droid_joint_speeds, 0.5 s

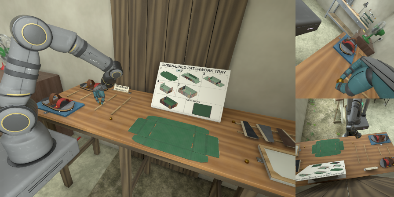R joints 36 15 10 111 33 71 -126, 390 -59 108, 0 -1 -100, 10 99 -1, 3, tips 13 28 104, 13 52 105, 6 37 54. Torso joints 509. Base. Camera -169 -533 486, 84 31 -45, 36 -93 3

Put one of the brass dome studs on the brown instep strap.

[-0.43, -0.23, 0.36, 0.31, 0.27, -0.44, 0.42, 1.00, 0.002, 0.009, -0.003, 0.002, -0.009, -0.003, 0.000, 0.002, -0.003, 0.000, 0.000, 0.000, 0.000]
